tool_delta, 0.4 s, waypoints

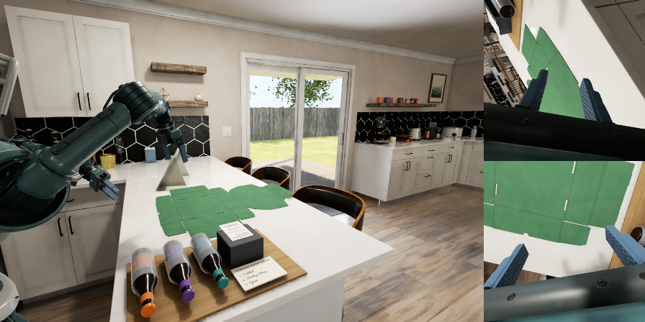R -274 170 912, 18 97 19, 77 -1 -64, 110. L -553 328 920, 75 64 -15, -50 70 50, 46. Base. Camera 466, 0 20 98, 100 1 0

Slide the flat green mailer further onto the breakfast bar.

R536469587500514499500 L568484503535499514500 B500500500
